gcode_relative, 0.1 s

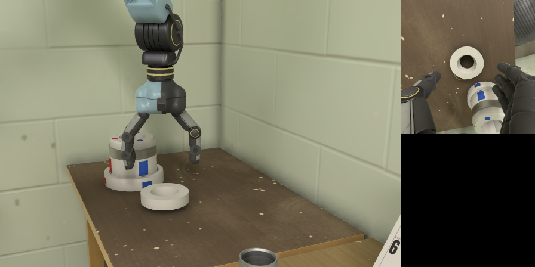R 641 -167 897, 0 1 -100, -68 73 0, 124, tips 0 -74 176, 30 72 178, 0 73 178, -30 73 178. Camera -86 -903 1206, 74 63 -24, 65 -76 0

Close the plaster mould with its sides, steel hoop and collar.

G91 G1 X-1.0 Y-1.0 Z-8.1 A0.0 B0.0 C0.0 S125.6
